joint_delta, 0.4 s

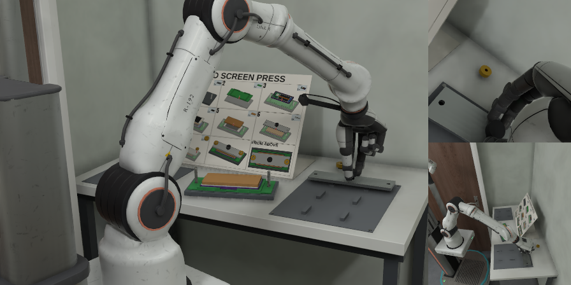R joints 9 26 94 21 33 -53, 743 -29 41, 0 1 -100, 97 24 0, 21, tips 22 44 176, 34 86 178, 9 86 178, -14 60 80, -31 60 73. Torso joints 433. Base. Camera -497 -710 519, 70 66 -27, 68 -73 -3

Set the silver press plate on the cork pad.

R497472490457537530485t501518495i498490497m500492497r500500499l501500500
